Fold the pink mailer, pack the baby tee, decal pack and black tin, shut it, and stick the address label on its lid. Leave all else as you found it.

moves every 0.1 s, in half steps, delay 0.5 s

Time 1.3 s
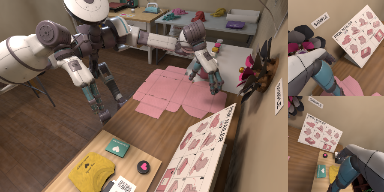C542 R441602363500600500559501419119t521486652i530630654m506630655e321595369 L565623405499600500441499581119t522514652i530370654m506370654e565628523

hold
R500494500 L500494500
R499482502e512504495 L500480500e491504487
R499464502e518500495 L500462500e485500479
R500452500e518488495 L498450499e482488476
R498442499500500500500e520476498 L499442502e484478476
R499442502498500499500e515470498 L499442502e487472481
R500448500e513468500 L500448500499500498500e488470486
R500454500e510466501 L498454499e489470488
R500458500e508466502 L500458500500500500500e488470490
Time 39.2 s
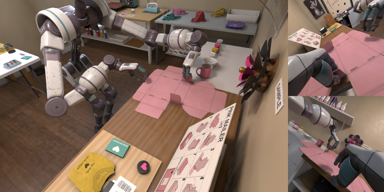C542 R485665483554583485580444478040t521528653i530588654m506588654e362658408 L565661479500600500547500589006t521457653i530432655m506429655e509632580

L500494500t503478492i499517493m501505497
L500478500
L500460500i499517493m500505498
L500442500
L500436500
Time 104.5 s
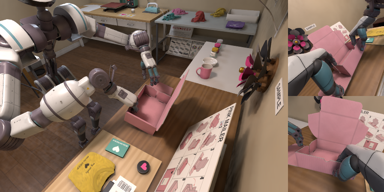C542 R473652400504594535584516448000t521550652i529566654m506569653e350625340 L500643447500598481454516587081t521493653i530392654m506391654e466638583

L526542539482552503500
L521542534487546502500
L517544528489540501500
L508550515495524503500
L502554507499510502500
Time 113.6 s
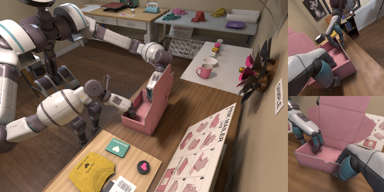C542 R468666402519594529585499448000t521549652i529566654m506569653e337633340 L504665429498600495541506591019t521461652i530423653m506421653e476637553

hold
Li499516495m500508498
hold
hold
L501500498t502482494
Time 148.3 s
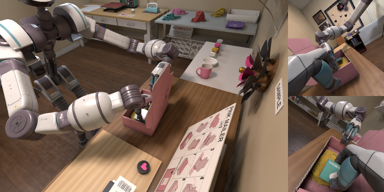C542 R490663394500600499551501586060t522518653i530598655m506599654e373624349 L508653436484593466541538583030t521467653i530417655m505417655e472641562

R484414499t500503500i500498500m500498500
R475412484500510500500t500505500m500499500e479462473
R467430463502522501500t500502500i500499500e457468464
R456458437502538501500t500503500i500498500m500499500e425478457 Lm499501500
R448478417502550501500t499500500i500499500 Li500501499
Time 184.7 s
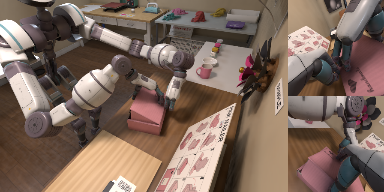C542 R496646406496600500599504488119t524480650i529623655m506624655e379636360 L524654399487599503523500597000t519450652i531437654m506437654e482624513

Rt497524508i500498500m500499500
hold
hold
R510512495499500498500
R503504497498500491500 L488506498
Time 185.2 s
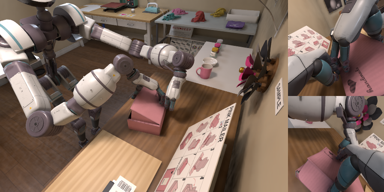C542 R497646405495600500599505489119t525472647i529622655m506624655e380635360 L524654399487599503522500597000t519450651i530437654m506437654e482624513

R494494500498498480500 L490504499
R486482504498498472500 L492504498
R482478505497498468500t498515504i500499500 L496502499
R480474504496498465500t498504501i501505499m500503500 L499502498
R480478502496498463500t500501500
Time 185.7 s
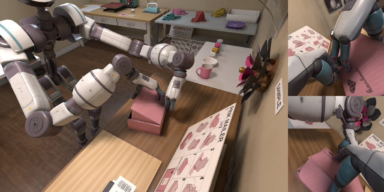C542 R497645405496600500599504489119t523474646i529620655m506622655e380635360 L524654399487599503522500598000t519450651i530437654m506437654e482624513

R487482502498498470500 Lt501498500
R494492500499500483500i500502500
Li500499500
Rt500504501
R500500500t500505502 L500500500
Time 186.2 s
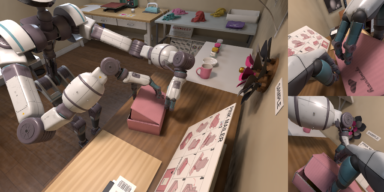C542 R494640406519598498598480491109t521491653i529620655m506622655e368641356 L524654399486599503523500597000t519450651i531437654m506437654e482624513

R500500500
R501500498499500496500t500506502
R502500499500500492500
R503498497500500487500 Lt501498500
R503496497499500483500t500506502 Li500501500
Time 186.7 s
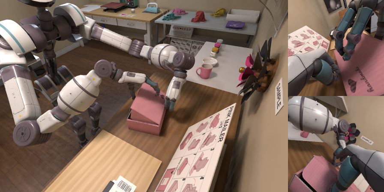C542 R492638407533594497594467492116t521488652i530625655m506625655e362645356 L524654399486599503523500597000t520450652i531436654m506437654e482624513

R503496497498500480500
R503496497498500480500
R503498497498500485500
R503498497499500489500 L500502500
R502500499 Li499501500
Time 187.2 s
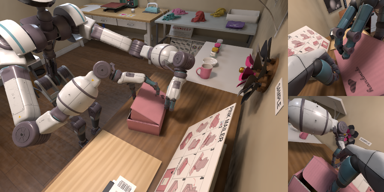C542 R493637406538592497592462492115t521489653i530625655m506625655e360647356 L524654399486599503523500597000t520449652i531436654m506437654e482624512

R502500499499500496500t499505501
hold
hold
R502504501
R500510500
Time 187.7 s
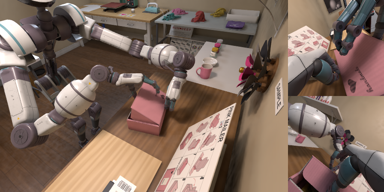C542 R494636406549587496587451493114t522491653i530625655m506625655e355651357 L524654399486599503523500597000t520449652i531436655m506437654e482624512

R498516501500500500500
R496520501
R496524501499502502500
R496524501t500503501
R498520501t500502501
R498518501
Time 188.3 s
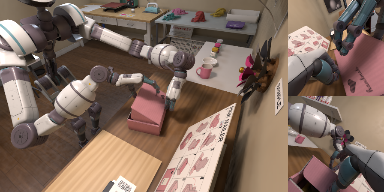C542 R494636406549587496587450493113t521492653i530625655m506625655e354651357 L524654399486599503523500597000t520450652i530436655m506437654e482624512

R498516501t500501500
R498512501
R500506500t501500500
Rt500501500
Rt500501500
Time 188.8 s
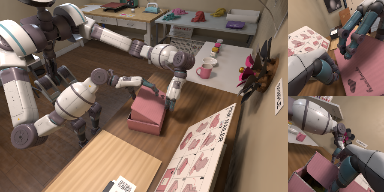C542 R492641406548588495587452492111t521493654i530625655m506625655e352654358 L524654399486599503523500597000t520450652i530436655m506437654e482624512

Rt500501500
hold
R501502498501502498500t499501501
R499504498499504496500
R497508497500506492500 Li500500499
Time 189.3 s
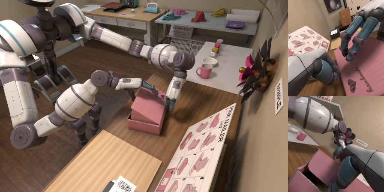C542 R492643406548587495587452492113t522491653i530625655m506625655e351655359 L524654399486599503523500597000t520450652i530436655m506437654e482624512

R497508497498508491500e484520512
R495510496498510491500e483520514 L501498502
R497508497498508491500 L505494510498500499500
R499510498t499502501 L515482527492498498500
R501510498499502496500 L524470545486496498500
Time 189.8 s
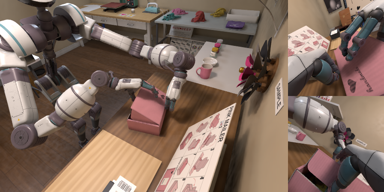C542 R492644406549587494586450491115t522489653i530625655m506625655e350656360 L524654399486599503523500597000t520450652i530436655m506437654e482624512

L513458562478494497500i500502500
L490452568470496497500
L460448571462496495500
Rt499500500 L436444566460498494500
L417448552470500497500
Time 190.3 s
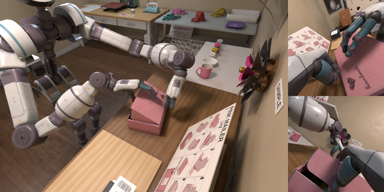C542 R490644406554584491582445485112t522492654i530625655m506625655e347660362 L525653401487599501523502597000t520449652i530435654m506436654e482624515

Rt499499500 L410454536483500501500t501498500e479524577
L415472520493500502500
Rt499498499 L427492514
L450512508499502502500
Rt499497499 L469526507
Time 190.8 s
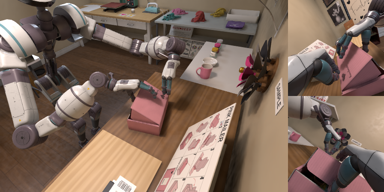C542 R490644406554584491582445485112t521492654i530625655m506625655e347660363 L522641415492597477519524595000t520449652i530435655m506436654e478635542

Rt499496499 L482532505
Rt498496498 L484534504t502495499i500504499m500502499
R503510497t499497498 L489530501t503489497i499509497m500504498
L492520500t504484494i499512495m500505497
L496512499t504486495i499510495
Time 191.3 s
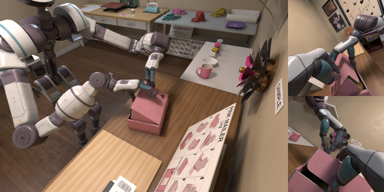C542 R490644406555583491582445485112t522492654i530625655m506625655e347661363 L500633423494594466519534592000t520449652i530435655m506436654e474640556

Rt499500500 L498508499t504488496i499509496m501504498
Lt504485495i499511496m501505498
hold
Rt499500501 Lt504490497i499509497m500504498
R503506497 Lt503499499i500502499m500501499
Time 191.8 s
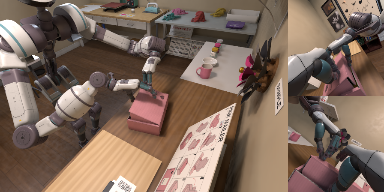C542 R490644406554583491582445485114t521490652i530625655m506625655e347660363 L497640424493594466520534592000t519447652i530436655m506436654e471643559

R499500498t499499500 Lt502503500i500500499m499500500
R492494500 L501504498502500501500t502502500
R483486501 L499506498504500499500t502498499i500503499m500501499
R471476500 L494514498511500497500t502491497i499508497m501504498
R464470495t500501501 L492522498520500496500t503486495i499511496m501506497
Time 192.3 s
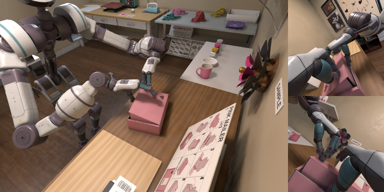C542 R490644406554583491582445485113t521491653i530625655m506625655e347660363 L497640424493594466520534592000t519446652i531436655m506436655e471644560

R462466480499496504500 L491528495527500494500t503489496i499508497m500504498
R465464464500492508500 L492530493531500493500t502497499i500503499m500501499
R469470449501486517500 L493532494531500493500t502493498i499505498m500503499
R476480443503480524500e472414427 L495528494527500494500t502496499i499504499m501502500
R480484442503478526500 L497524497518500495500
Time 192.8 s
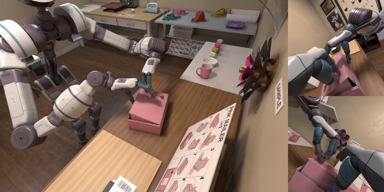C542 R487641406555583490582444485115t521490653i530625655m506625655e345660362 L496642424494595470520531593000t519447651i531436654m505436654e472643559

R483488451502480521500 L499522498511500499500t503494498i499506498m501502499
R490494470502486513500 L500524500506500500500t503491497i499506497m500503498
R498498485502494507500 L501526502504500499500t503489497i499507497
L501518502t504486496i499508497m500504498
L503506505i499509497
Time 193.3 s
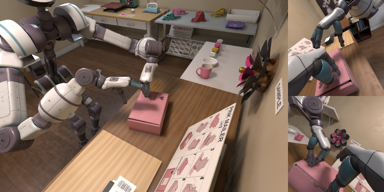C542 R478634397547588495588453493114t521490653i530625655m506625655e339647349 L494649424499600494521506597000t519447652i531436655m505436654e476637551

L513488512t504492498i499505498m500501499
L524466524t503503500i500495501m500495500
L544448542t503510501i500493499m500492500
L556446557t502511501i500492500m500492500
L555460554i500494500
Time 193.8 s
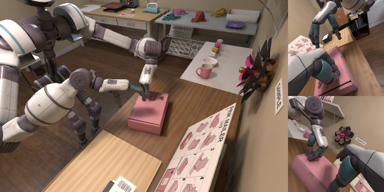C542 R475633390538593500593462501114t521490653i530625655m506625655e336637342 L494650423500600499521501598000t519447652i530437654m506437654e477636549

L543472538
L521486519i500499500
hold
hold
hold
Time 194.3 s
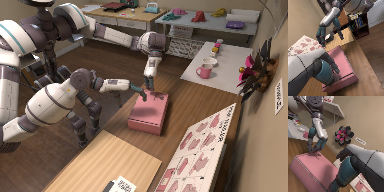C542 R476633390538593500593462501114t521490653i530625655m506625655e336637342 L502641431500600500521500598003t521454653i530430654m505429654e480631553

hold
hold
R500500500
R498500499
hold
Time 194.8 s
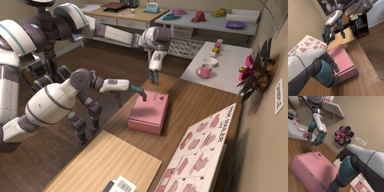C542 R476633390538593500593462501114t521490653i530625655m506625655e336637342 L508637436500600500521500598010t521457653i530427655m505427654e480628556

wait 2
Rm500499500
Rt500499500i497501500m499483498
Rt501498499i495503499m500449480
Rt501496499i493503498m502435453
Ri494503498m503452445
Rm502480459
hold
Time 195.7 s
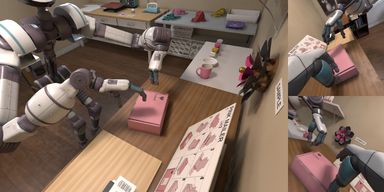C542 R475633390538593500593462501114t521490653i530625655m506625655e336637342 L507637436500600500521500598010t521457653i530427655m505427654e480628556

Rm500499494
Ri500504499
R497500491499504498500t500503501i500496501
R492498470497514495500t500506501i500492500
R486500443495526490500t500509501i500489501
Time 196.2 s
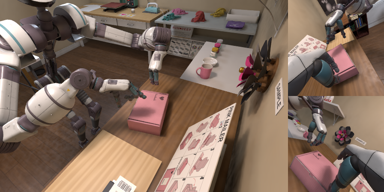C542 R475633390538593500593462501083t522487652i522625654m508555599e336637342 L507637436500600500521500598010t521457653i530427655m505427654e480628556

R478500420492538485500t500510501i500490500
R472502404489544482500t499511500i500491500
R472500400487548479500t499511500i500490500e454528513
R474502398485548479500t500510500i500489500
R477506397485548479500t500510500i500489500
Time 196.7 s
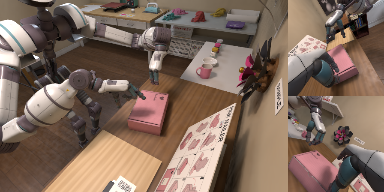C542 R475633388539592499592461499081t522488652i522624654m508554593e334638342 L508638437500600500521500598010t521457653i530427655m505427654e480628556

R477514397487550481500t500510500i500489500
R477522395487550481500t500510500i500489500e488546534
R479526396487550481500t500509500i501489500e494544534
R479526396485550479500t500510500i501489500e502544536
R481530402485548481500t500510500i501494500e509546538
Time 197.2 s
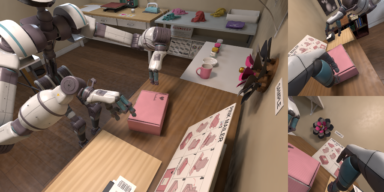C542 R470632366547585477581448472055t521504653i522607655m508554593e323644345 L507637436500600500521500598010t521457653i530427655m505427654e480628556

R485538412485542481500t500510500i500496500e512544537
R492546431482532482500t500500499i500497500e506538535
R499560456481518486500t501505499i501491499m500500498
R504560478480508490500t500502500i500499500m501500500
R503554489483502493500t500504500m500500501
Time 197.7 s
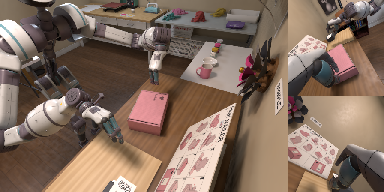C542 R464636338545573450554432450033t521519654i522590655m508554593e319655353 L507637436500600500521500598010t521457653i530427655m505427654e480628556

R504534495489500495500t499502500i499504500m500500501
Rt500502500
hold
R500500500
hold
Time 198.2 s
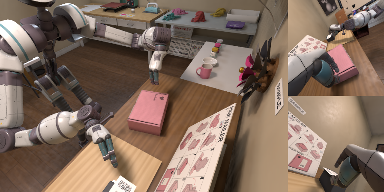C542 R461648319540557429528418450017t522529653i523580654m508554592e319664361 L507637436500600500521500598010t521457653i530427655m505427654e480628556

R501500496t500503500i500498500
R505500489t500505500i501496500
R513502479500502500500e512494493
R517504470t500504500i501496500
R519504466t500503500i500496500
R519504466i500498500m500500499
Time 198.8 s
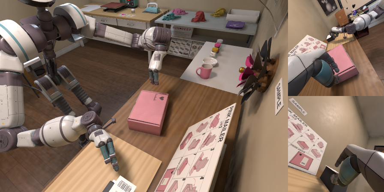C542 R462652318541553426526415454017t521532653i523584655m509554593e318666363 L507637437500600500521500598010t521457653i530427655m505427654e480628556

R514502473t499500500i499500500m500501500 L500500500
R509502484t500503500i500498500m500500501
R502500492t500504500i500496500m500500501
hold
Rt500504500i501496500
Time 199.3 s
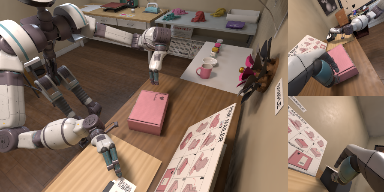C542 R465653311540553425526415453007t522538653i524578655m509554593e321665362 L508638436500600500521500598010t521457653i530427655m505427654e480628556

Rt500504500i501496500
Ri500496500
R502500501t499504500i500496500
R503492503t499504500i500496500
R504480507t500504500i501496500
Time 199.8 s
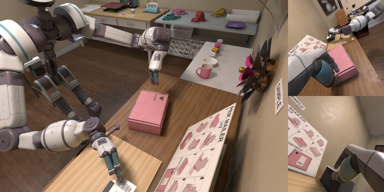C542 R467653308541553426525415453002t522541653i524575655m509554593e323664361 L508638436500600500521500598010t521457653i530427655m505427654e480628556

R505460510t500504500i500496500e508488488
R505442510t500502499i500498499m500500499e513482483
R505424512t502505498i501495498m500500497e516480482
R505416512t501508497i501492497m500499496e520480483
R504418507m500500496e522480484
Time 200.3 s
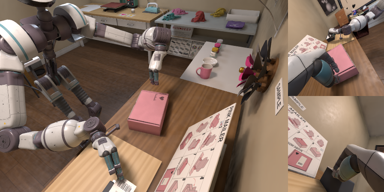C542 R467652309541553426526415454000t521547653i524569655m509554593e324664361 L508638436500600500521500598010t521457653i530427655m505427654e480628556

R505436506m500500496e519482487
R503460503m500500496
R501482502m500500496
Rt501508498m500500496
Rm500500496
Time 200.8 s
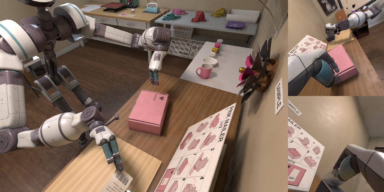C542 R469635311541553426525415454000t521550653i525566654m509554590e327660358 L507637437500600500521500598010t521457653i530427655m505427654e480628556

Rm500500496
R499498510500494500500
R495496530502484501500i501492497m500501497
R492492554504470499500
R490488574504458499500e426474474
